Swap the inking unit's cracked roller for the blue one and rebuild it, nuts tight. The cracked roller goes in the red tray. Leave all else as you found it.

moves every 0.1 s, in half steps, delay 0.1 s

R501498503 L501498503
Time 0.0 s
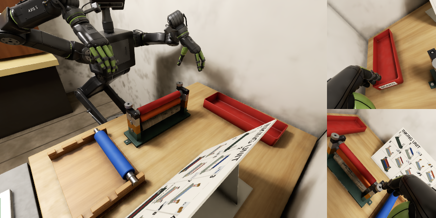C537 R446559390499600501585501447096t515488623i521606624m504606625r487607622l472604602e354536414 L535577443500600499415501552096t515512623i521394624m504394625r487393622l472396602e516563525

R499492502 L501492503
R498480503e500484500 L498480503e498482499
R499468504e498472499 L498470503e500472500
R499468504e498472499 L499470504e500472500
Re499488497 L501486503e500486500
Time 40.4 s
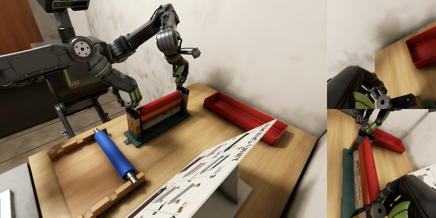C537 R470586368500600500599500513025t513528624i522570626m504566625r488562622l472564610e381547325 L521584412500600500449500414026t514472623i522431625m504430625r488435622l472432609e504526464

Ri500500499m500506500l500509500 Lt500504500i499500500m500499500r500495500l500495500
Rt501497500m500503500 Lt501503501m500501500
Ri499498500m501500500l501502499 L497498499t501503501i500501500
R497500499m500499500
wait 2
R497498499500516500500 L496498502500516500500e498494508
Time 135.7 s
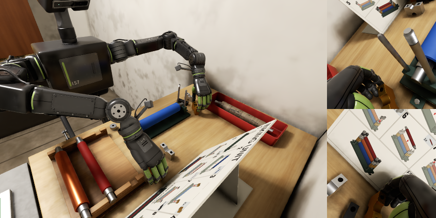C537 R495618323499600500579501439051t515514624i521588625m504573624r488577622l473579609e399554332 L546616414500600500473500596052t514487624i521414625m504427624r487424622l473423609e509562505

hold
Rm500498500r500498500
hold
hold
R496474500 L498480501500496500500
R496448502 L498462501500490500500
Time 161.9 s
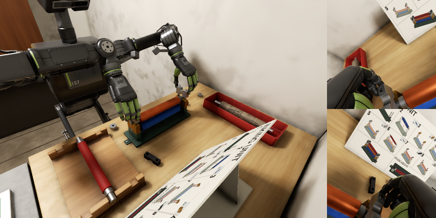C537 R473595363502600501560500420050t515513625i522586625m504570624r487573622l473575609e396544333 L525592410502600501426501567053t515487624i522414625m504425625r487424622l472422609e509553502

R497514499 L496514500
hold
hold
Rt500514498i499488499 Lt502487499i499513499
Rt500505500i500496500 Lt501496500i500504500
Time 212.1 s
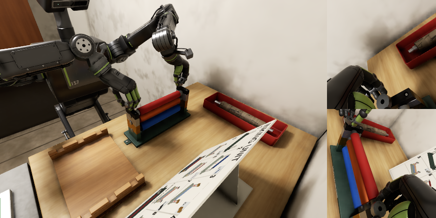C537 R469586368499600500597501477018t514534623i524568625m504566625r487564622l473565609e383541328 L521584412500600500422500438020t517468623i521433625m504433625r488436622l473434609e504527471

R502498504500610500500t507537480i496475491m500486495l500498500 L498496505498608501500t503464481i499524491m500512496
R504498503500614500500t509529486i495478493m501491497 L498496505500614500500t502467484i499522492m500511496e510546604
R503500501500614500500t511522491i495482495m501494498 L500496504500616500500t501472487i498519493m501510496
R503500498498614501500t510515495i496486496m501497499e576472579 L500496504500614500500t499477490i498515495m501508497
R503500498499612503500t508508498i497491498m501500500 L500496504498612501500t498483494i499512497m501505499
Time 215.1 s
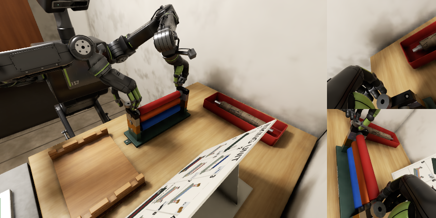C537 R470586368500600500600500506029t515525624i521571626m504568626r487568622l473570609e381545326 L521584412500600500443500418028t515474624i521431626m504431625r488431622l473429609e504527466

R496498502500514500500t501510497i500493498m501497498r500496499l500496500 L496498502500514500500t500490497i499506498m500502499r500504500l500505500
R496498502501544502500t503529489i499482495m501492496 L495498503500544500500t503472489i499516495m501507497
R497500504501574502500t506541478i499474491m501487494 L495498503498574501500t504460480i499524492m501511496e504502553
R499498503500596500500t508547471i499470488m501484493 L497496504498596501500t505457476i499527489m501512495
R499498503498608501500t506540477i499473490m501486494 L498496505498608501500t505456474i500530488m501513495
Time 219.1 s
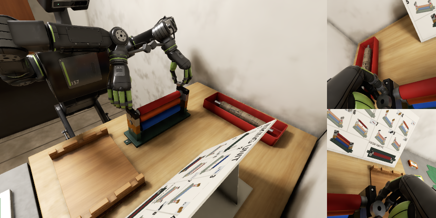C537 R470586369500600499499499400017t513533623i523569625m503562624r487562621l473564609e407528352 L520584413500600500422500562019t517468623i523434626m503433625r488440622l473438610e507547503

R503502494500602500500t507504499i498494498m501501500 L498498501499600503500t498497499i498507498m501503499
R502502495501580502500t503503499i499497499m500501500 L499496503498580501500t499498499i500504499m500502499e494530526
R500502496500548500500t500502499i501501500e523508526 L499496503498548501500t500499500i501500500m499500500
R500502496502522499500t499501499i502503500m500501499r500503500l500503500 L499496503498520501500t500501500i501498500m499498500r500497500l500497500
Rt500499500i501505501m500503500r500505500l500505500 Lt499503500i501496500m500496500r500495500l500495500
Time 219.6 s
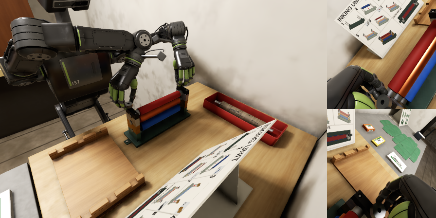C537 R470586368500600499444499417022t512529623i522568625m503564625r487562621l473564609e415531360 L520584413500600500469500595022t517470624i522433626m503432625r488440622l473438610e506554509

Rt502495500i500505500m500506500r500509500l500509500 L498496501500502500500t499508500i500495500m500494500r500489500l500490500
Rt504494501i499500500m500506501 Lt499507500i499497499m501497500l500491500
R497498499t504494501i498498500 L497498499t499504501i499500500m501501500
Rt502498501 Lt499501501i499501500
Li499501500
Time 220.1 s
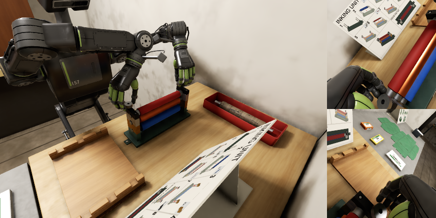C537 R470587368499600500443499418034t515522624i522571625m503571625r487571621l473573609e415531361 L521584413500600499471500596034t516477624i522428626m504428625r488429622l473427610e506554509

R496498502500496500500t500501500 L496498500500496500500
R496498502500482500500m501500500 L497498499500482500500
R496498500500464500500e488504479 L499498498500464500500
R496498500500436500500 L496498497502436499500
R496498500502414499500 L496498497502412499500
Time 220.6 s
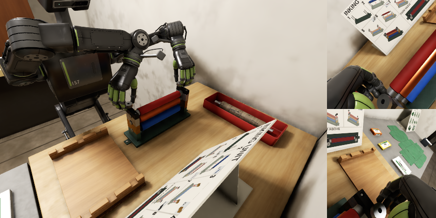C537 R470587368499600500467499406033t515523624i521571625m504571625r487571621l473573609e412531356 L521584413499600500446500584033t515477625i521429626m504429625r488429622l473426610e506552508

R495496498502398499500e441476455 L496496497501398497500
R495496498500392500500 L498496496499390498500
R496496500500388500500 L498498496499386498500
R496498500500388500500e430534420 L500500496502386499500
R496498497500388500500 L501498497502386499500e494436394
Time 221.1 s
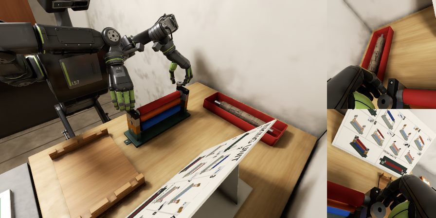C537 R470586368499600500553500415033t515523624i521571625m504571625r487571621l473573609e398529344 L521584412500600499401500511033t515477625i521429626m504429625r488429622l473426610e507539494

R496498497502388499500 L499498498502386499500
R496498500502392499500 L497498499502390499500e489470406
R496498500500398500500 L497500499502398499500e484476417
R497496499499420498500t500505500m500495500r500496500l499496500 L499498498500420500500t500494500i500505500m500505500r500505500l499503500
R497496499501450497500 L500496500499450498500
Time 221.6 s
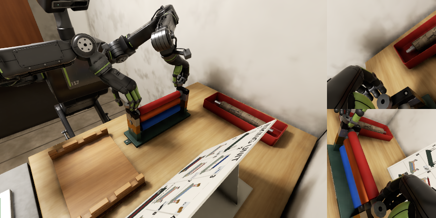C537 R469586368500600499600500502032t515524624i521572626m504570625r487570621l473572609e381545326 L521584412500600500440500420031t516476625i521430626m504430625r488430622l473427610e504527466

R498498501502484499500i500499500m500495500r500496500l500495500 L498498501500486500500i500502500m500505500r500505500l500504500
R496498502501516502500t500504499i500496499m500499499r500496500l500496500 L496498502500516500500t500488497i500507498m500503499r500504500l500506500e498494508
R497498504499546503500t502522492i499486496m500494497 L495498503500546500500t502475490i499514495m500506497
R497500504500574500500t505540480i499476492m500488495 L495498503498576501500t502472489i499516495m500507497
R496500502500594500500t508549468i499469487m500483493 L496496505498594501500t501476490i499514495
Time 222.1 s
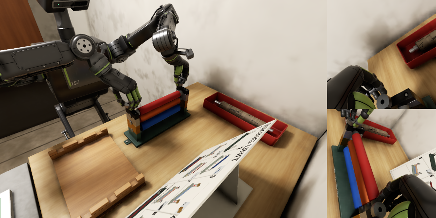C537 R469586368499600500598501480020t515532623i521569625m504566625r487564621l472566609e383542328 L521585412500600500423500436020t517468624i521433625m504433625r488436622l472434610e505527470

R498498501500606500500t507542476i499472490m501487495 L497496506500606500500t502470486i499519493m501509496e509526591
R503498501500612500500t506538480m501488496r500498500l500498500 L498496505500612500500t501472487i499518494m501508497
R502500499498614501500t506538479m501489496e578454578 L498496505500614500500t500471488i499519494m501510497r500503500l500503500
R503500501498614501500t507536481i497476492m501490497 L498496505500614500500t499473488
R502500499498612501500t509530486i496481494m501492497e573480578 L499496503500612500500t499474489i500518495e498574592
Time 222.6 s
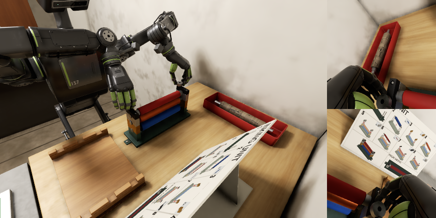C537 R470586369500600500535500406017t511534622i523568625m504564625r487562621l472564609e400529345 L520584412500600500405500530020t518468623i520433625m504433625r488438622l472437610e507540496

R501502497500610500500t509523491i497485496m501494498 L499496503500608500500t498479492i500515496m500508497
R500502496500606500500t508515495i498489497m500496499 L499496503498606501500t497483494i500512497m500507498
R499502494501600502500t506508498i499493498m500498499 L499496503498600501500t497488497i499509498m500504499
R500502496501574502500t502504499i500497499m500499500 L498496501498574501500t499495498i500504499m501502499
R498502496502540499500t499501499i501501500m500501500r500501500l500501500e520504523 L498496501500540500500t501500500i500499500m501500500r500499500l500499500
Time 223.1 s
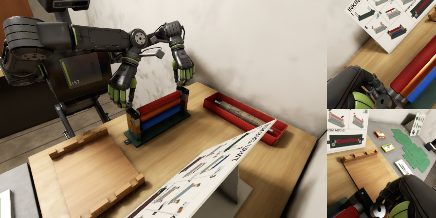C537 R470586369499600499454499411020t513531623i522568625m504564624r487562621l472564609e413530358 L520584413500600500459500591021t516469624i521433625m503433625r488439622l472437610e506553508

R496502497502506499500t499500499i500503500m500504500r500503500l500503500 L498496501500506500500t501502500i500497500m500498500r500497500l500497500
R496502497502478499500t500498499i500505500m500506500r500505500l500505500e495504487 L497496499500478500500t501504500i500496500m500496500r500495500l500495500
R496500497501446502500t502494500r500507500l500508500 L496498497500446500500i500496500r500495500l500495500e497478495
R496498497500418500500t503493501i499500500r500506500 L498500496502418499500t500505500i500499500m500499500r500492500l500493500
R496496500502402499500t503494502e445478455 L498496496501402497500t498504500i500501500l500494500e509458458
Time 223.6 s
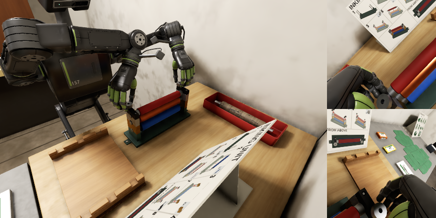C537 R470587368499600499478499402032t514524623i522573625m504570625r487570621l472572609e410530355 L521584413499600500436499577031t518474624i522428626m504428625r488432622l472431610e506550506

R494496501502392499500t501498501 L496496497499392498500
R496496500500388500500t500501501 L498498496499388498500r500499500
R496498500500388500500 L499498498502386499500i499500500e500428402
R496498500500388500500t500501500 L501498497502384499500e490426396
R496498500500388500500m500501501 L499498498502386499500
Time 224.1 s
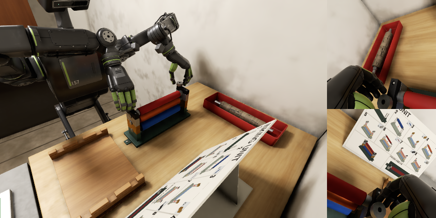C537 R470587368499600500572500430033t515523624i521571625m504570625r487571621l472573609e391532337 L521584412499600499401499486033t516477624i521429626m504429625r488428622l473427610e507534484

R497496499500390500500 L497498499502388499500e489462401
R497498499502396499500 L497500499502394499500e487474414
R497498499502410499500t500505500i500501500m500494500r500496500l500495500 L499498498502410499500t499497501i500505500m500505500r500505500l500504500e486480430
R497498499502440499500 L499498498500440500500
R498496501500474500500r500496500l500495500 L500498500499476498500t499496500i500503500m500505500r500505500l500504500
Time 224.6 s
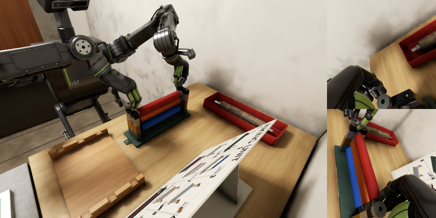C537 R469586368500600500600500508028t515526624i521572625m504568626r487568621l472570609e380545325 L521584412500600500445500416028t515475625i521431626m504432626r488432622l473430610e504527465

R498498501500508500500t501507499i500496500m501498499r500496500l500497500 L496498502500508500500t501492498i500506499m500503499r500505500l500506500
R496500502500536500500t503526491i499485497m501493497 L495496503500536500500t502476492i500514496m500506497r500504500
R496500502500566500500t506543477i499475492m501487494 L495498503498566501500t504465485i499521493m501510496
R497498504501590502500t506540478m500486494 L496496502498590501500t502472489i499518494m501508497e505508568
R500498504500604500500t505536482i499476492m500485495r500498500l500497500 L497496504498604501500t501478492i499517495r500503500l500502500
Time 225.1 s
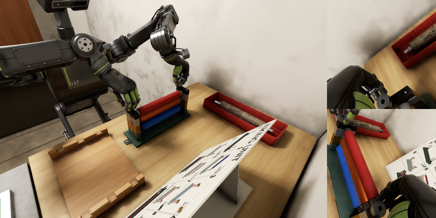C537 R469587368499600500594501467019t515534623i521570625m504566625r487564621l472567609e384538330 L521585412499600500416499446020t516469623i521433626m504434625r488437622l473435610e505528474

R502498504500610500500t505536480i499475491m501485494 L497496504500610500500t501479493
R503500501500614500500t505535481i500476492m501486495 L497496504500612500500t501480493i500515496m500507498e507554604
R502500499500614500500t504531486i500480494m501489496 L498496501500612500500t500482494i500514496m500506498
R501500497498612501500t503524490i500485496m501492497e575480577 L496498502499612503500t500486496i500512497m500504499
R501500497501610502500t502516494i499489497m501494498 L496498502499608503500t499491497i499509497m500503499
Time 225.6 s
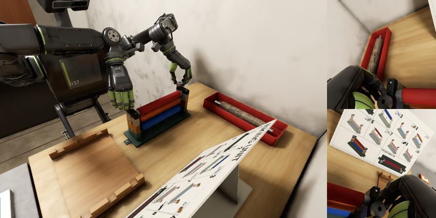C537 R470587369500600500522500402020t515532623i521569625m504565625r487562621l472564609e403528348 L521584413500600500410500544021t516470624i521433626m504434625r488440622l473437610e507543499

R500502496501608502500t501508498i499494499m500496499 L496498502500604500500t499494498i499507498m500502499
R500502496500602500500t501506498i499496499m500497499 L496498500500602500500t499496499e494550542
R498502496500584500500t501504499i500498500m500499500 L496496500499584503500t499498500i500504500m500502500
R496502497501552502500t501502500i501501500m500501500e527510528 L496496502499550503500t500499500i501500500m500501500
R497500499501524502500t501500500i501503500m500503500r500502500l500502500 L495496503499522503500t501501500i500498500m500498500r500498500l500498500
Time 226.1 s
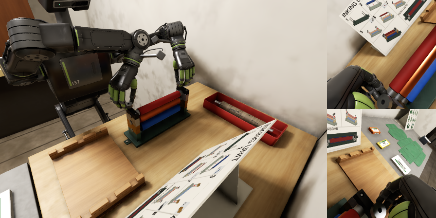C537 R470587368500600499448500414023t514529624i521568625m504565625r487562621l472564609e414531359 L521584413500600500465500594023t515471624i521432626m503434625r488440622l473437610e506554508

R497500499t501498500i500505500m500505500r500505500l500505500 Lt501503500i500496500m500496500r500495500l500495500
Rr500505500l500505500 L496496500500502500500t500504500i500496500m500496500r500495500l500495500
Ri500499500
Rt501500499i500497500 Li500500499
R496498500500492500500t501500499 L497500499500492500500t500502500i500502500r500493500l500494500
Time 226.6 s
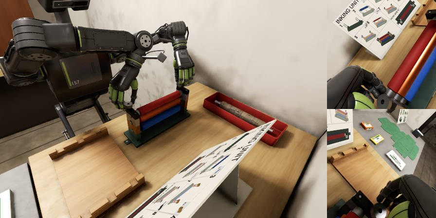C537 R470587368499600500443499418030t514526624i522570625m504570625r487568621l472569609e415531361 L520584413500600500470500596032t516475624i521427626m503429626r488435622l473432610e506555509

R496498500500478500500e493502488 L499500498500476500500i500502500m501500500r500494500
R496498500502452499500 L499498498500452500500
R496498500502424499500 L496498497502426499500
R496496500500406500500t500498501m500501500r500503500l500504500 L496498497502406499500t499501501
R496496500500396500500t500497501i500501500e441482451 L496496497499394498500
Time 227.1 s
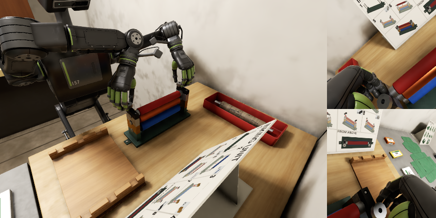C537 R470587368499600500483500402029t515526623i522569625m504570625r487568621l472569609e411530355 L521585413500600500434500575032t516476624i521429626m504429626r488429622l473426610e506552507

R496496500500390500500 L498498496499388498500t500501500
R496496500500388500500e429520425 L501498497502386499500
R496498497500388500500 L500498496502386499500e495428395
R496498497502386499500 L498498496502386499500
R496498500502388499500 L497498499502388499500e488456399
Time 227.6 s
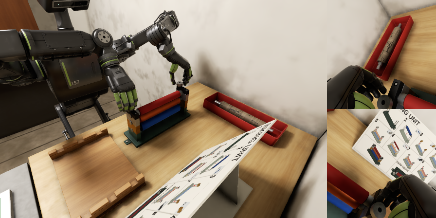C537 R470587368499600500575501434033t515523624i522571625m504571625r487571621l473573609e393532338 L521584412500600499402500482034t515477624i521429626m504429626r488429622l473426610e507535486

R496498500500396500500 L498500501502392499500
R497498499500404500500t500504501i499496501m500495500r500496500l500495500 L498498501502402499500t500495500i500506500m500506500r500505500l500503500e485478424
R497498499502432499500i499501500 L499498498500432500500
R497498499502464499500t500505500m500495500r500496500l500496500 L499496498499464498500t500495500i500503500r500505500l500504500
R496498502500498500500t501511497i500492498m500498499r500495500l500496500 L496498502500498500500t500496499i500505499m500502499r500506500l500508500
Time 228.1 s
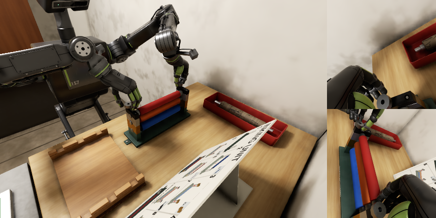C537 R470586368500600500600500508028t515526625i521571626m504568626r487567621l473569609e381546325 L521585412500600500446500416026t515473624i521432626m504432626r488433622l473429610e504527465

R496498502500526500500t503528489i500481495m501493497 L494498501500528500500t501484495i499511496m500506497
R496498502500558500500t505537482i499476493m501489495 L494498501498560501500t502474490i499517494m500509496e502498540
R496498502500584500500t505534484i499478493 L495496503498584501500t503470487i499520493m501510496
R499498503500600500500i498477492m500488495r500499500l500498500 L496496505498600501500t503465483i499523491m501512495
R500498500500610500500t504530487i498477493m500488496 L497496504500610500500t502464482i498524491e509534595
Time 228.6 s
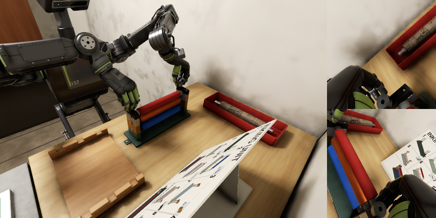C537 R469587368500600500593501464020t515533623i522569625m504567625r487563621l473565609e383540329 L521585412500600500414499448020t518468623i522434625m504433625r488439622l473436610e505528472

R500500500500614500500t504528488i498479494m501490497 L497496504500614500500t501467484i498522492m501511496
R499500498498614501500t504527488i499480494 L497496504500616500500t499473488i499518494m501509497
R499500498499612503500t503524491i499482495m501494498e576472579 L497496504500616500500t498478491i500516495m501508497e503576604
R499502498500612500500t502518494i499486496m501496498 L496496502498614501500t496484494i499513496m500506498
R498502496500608500500t501510497i499491498m500498499 L496496502498608501500t495490497i499509498m500504499
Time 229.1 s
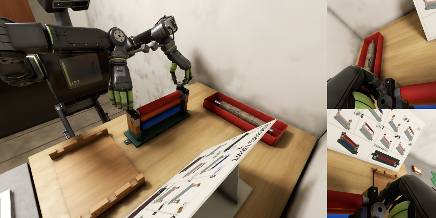C537 R470587369499600500517500401021t515531624i522568625m504565625r487562621l473564609e402529347 L521585413499600500412499547020t518468623i522433625m504433625r488439622l473436610e507542498

R498502496501602502500t501507498i499493498m500499499 L496496502498604501500t496493498i499508498
R496502497503590501500t501504499i499496499m500499500 L496496502499592498500t498495499i499506499m501503499
R496502497502560499500t501502500i500499500m501500500e529508532 L496496502497562499500t501498500i500501500m500501500e496520518
R497502499500524500500t501500500i500502500m500502500r500502500l500502500 Lt502500500i500498500m500499500r500498500l500498500
R496500500500492500500t501499499i500505500m500504500r500504500l500504500 L496496502499494498500t501502500i500496500m500496500r500496500l500496500
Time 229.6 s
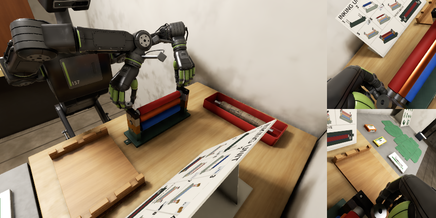C537 R471587368499600499445499416024t514527624i521567625m504566625r487562621l473564609e415531359 L521585413499600500467500594023t517470624i522433626m503432626r488438622l473436610e506554508

R497500499502464499500t501498499i500506500m500505500r500505500l500505500e489504481 L497498499500466500500t500503499i500496499m500496499r500495500l500495500
R497498499502434499500t500498500i500503500m500503500r500504500l500504500 L498498496502434499500i500497500
R498498501502410499500i500499500 L498498496502410499500t500503500i500499500m500501500r500497500l500497500
R496496502500396500500e443478454 L496496497501396497500t499503500i500501500m500501500r500495500l500495500
R496496502500392500500t500498500r500503500l500504500 L497496499499390498500t499503501i499501500
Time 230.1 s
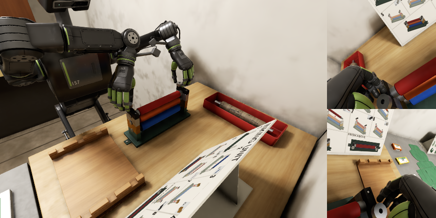C537 R471587368499600500496500400031t515525624i521572625m504570625r487568621l473569609e409530353 L521585413499600500424499565030t517474623i522428625m503429625r488432622l473430610e507550505

R496496500500388500500 L499496498499388498500t498502501
R496498500502388499500e429534421 L500498496501388497500
R496498500500388500500r500501500 L500498496502386499500t499501500e491436393
R495498498500388500500 L499498498502386499500
R496498500500392500500 L497498499502390499500e489468406
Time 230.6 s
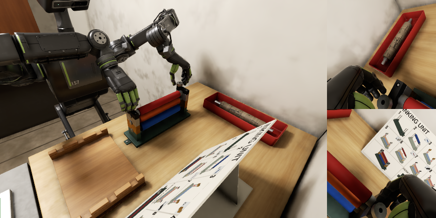C537 R470587368499600499589501454033t515523624i521571625m504570625r487571621l473573609e387537332 L521585412499600499409499458033t515477624i521429625m503429625r488429622l473427610e506531477

R496496500502398499500i500499500r500499500l500499500 L497498499502398499500i500501500r500502500e487474418
R497496499502422499500t500509500i500490500m500496500r500496500l500495500 L499498498502422499500t500491500i500505500m501509500r500506500l500510500
R497498499502454499500i500495500r500496500 L499498498502454499500
R496498502500490500500t500503501i500501500m500496501r500496500l500495500 L498498501500490500500t500496500i500501500m500501500r500506500l500504499
R496500502500518500500t500497500m500496500r500496500l500495500 L496498502497518499500t500501500i500501500m500501499r500505500l500503499
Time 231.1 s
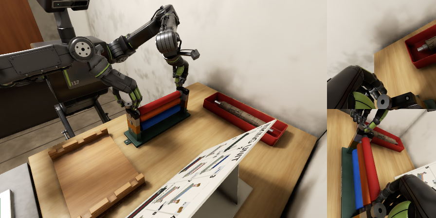C537 R470586368500600500599500511024t515529624i522569626m504567625r487567621l473569609e381546325 L521585412500600501447500415023t515471624i521432626m504433626r488434622l473435610e504527464

R497500504501550502500t502512497i499489498m500498499r500495500l500495500 L495498503497550499500t502477492i499514496m500508497e500498534
R498500501501580502500t504534486i499477493m501492496r500496500 L496498502498582501500t505457478i499525491m501515495
R499498503500600500500t507548471i498468487m501486493 L497496504501600502500t505455474i499527489m501515494
R501498502500610500500t509551465i498465484m501484493 L498496505500608500500t504457476m501515494e508528594
R503498501500612500500t510550465i496464483m500482492r500498500l500499500 L498496505498612501500t504454471i499530487m501517493
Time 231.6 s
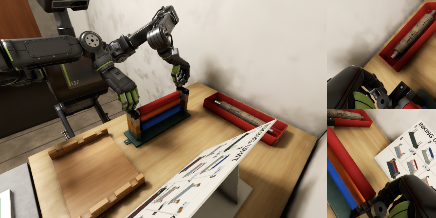C537 R470587369499600501581501441018t512533623i525567626m504567625r487562621l473563609e390535334 L521585412500600500404500473018t519467623i520433625m504434625r488439622l473437609e506530480

R502498499498614501500 L498496505498614501500t504451467i500533485m501519492
R503500496498614501500t513548467i496465484m501482493l500499500 L499496503500614500500m501518492e504574603
R500500496500614500500t512545472i497467486m502484494e570482578 L498496501500612500500t500454469i499532486m501517493
R499500494500610500500t512541477i497471488m502486495 L497496499498608501500t495458474i501531487m501514494
R499500494501604502500t511535482i497474490m501488495 L497496499498606501500t491463478i501528488m502512494
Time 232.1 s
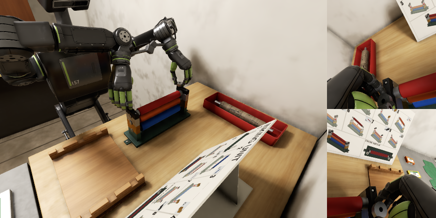C537 R471587369500600499491499400018t512533623i525566626m504566625r487560621l473562609e408529353 L521585413500600500426500568014t526464622i518432625m503436625r488439622l473437609e507548504

R499500494501594502500t510530486i495478492m501489496 L496496500498596501500t489467482i502527490m502512495
R498500492500568500500t512525489i493481493m501490496 L496494500498568501500t486470484i502528489m502511495
R496500493502538499500t511524491i496482494m501492497e519504522 L496494502498538501500t485472486i497522492
Rt511528489i498481494e508496514 Lt483475487i496519493m503511496
Rt510538482i499477491m501492497 Lt494476488i497517494m502511496
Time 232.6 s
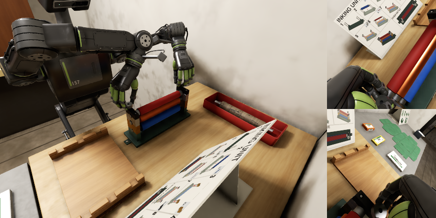C537 R471587368500600500443500418020t514529624i521565626m504564624r487560621l473562609e415531361 L519585413500600499470501595007t524458621i522437624m503433626r488439622l473437609e506555509

Rt510542479i499477491 Lt496479489i499515494
Rt510542479i498477491m500492497 L507496505t496481490
R498500497t508533486i498481494m500494498 Li499514494
Rt503511497i499493498m500498499 Lt493492496i498509496m501508496r500497500l499497501
Rt500498500i500501500m501501500r500501500l500501500 L505496504502498499500t491510503i499499500m501501499r500492500l499492501
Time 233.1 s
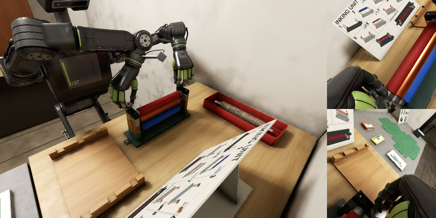C537 R471587368500600500443500418020t514530624i523565626m504564625r487560621l473562609e415531361 L519584413500600499471501596005t525455619i522437624m503432626r488438622l473437609e506555509

Rt500497500i500503500m501503500r500504500l500504500 Lt490522505i499492501m501496499r500490500l500489500
Rt501496500i500505500m500505500r500506500l500506500 Lt489525505i499491501m501496499r500492500
Rt502494500i499505500m500507500r500510500l500510500 L505502504t489523504i499492501m501496500
Rm500503500 Lt496510501i500497500m500498500
Rt501498500i499501499 Lt500501500
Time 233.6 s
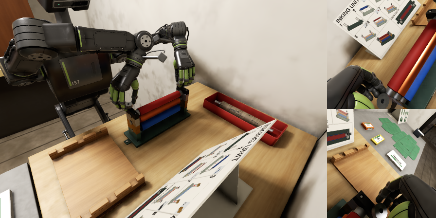C537 R471587368500600500443500418034t515522624i522571626m504571625r487570621l473572609e415531361 L521584414500600500470500595040t513482625i521427626m504427625r487427622l473425609e506555509

R496498500500498500500 L495496498t502497500i500501500
R496498500500486500500m500500501 Li500501500m500501500
R496498502500466500500t500501500i499500500e490504482
R496498502500432500500 Le497496504
R496498502500402500500
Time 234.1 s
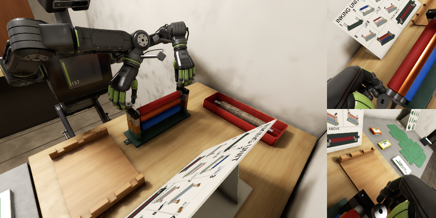C537 R471587368499600500467500406033t515522624i521571625m504570626r487571621l473573609e412531356 L521584413500600500470500595036t515479625i521428625m504428625r487427622l473425609e506555509

R496494500500390500500e437476448
R495496503500396500500t500505500i500495500m500494499r500496500l500495500
R496496502500426500500t500510500i500490500l500491500
R496498502500462500500t500504500i500494500m500495500r500496500l500495500
R498498501500494500500i500502500m500496500r500496500l500495500
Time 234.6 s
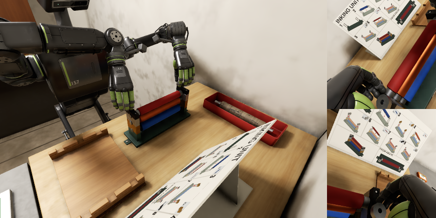C537 R470587368499600499541500409023t515528624i521567626m504565625r487567621l473566609e399528345 L520584413500600500470500595036t515479625i521428625m504428625r487427622l473425609e506555509

R498500501500518500500t501510497i500493498m500498499r500493500l500496500
R498500501502558499500t504534487i499480494m500493497
R500498500502592499500t506542479i499474490m500490495
R499498498500596500500t508545475i499473488m500488494e563522548
R496500497498580501500t513547470i499470486m501485493
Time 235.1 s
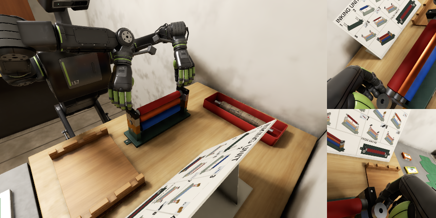C537 R471587368500600500488500401019t508532623i521566625m503566625r487560621l473562609e409530353 L521584414500600500470500595036t515479625i521428625m504428625r487427622l473425609e506555509

R495498496500562500500t516550466i499467485m501482492
R494498497500546500500t518549466i499468485
R494498497500540500500t520547470i498471487e517500527
R493498499500536500500t521543475i498474489m501483493e514490529
R493498499500522500500t521538480i498477491m502486494
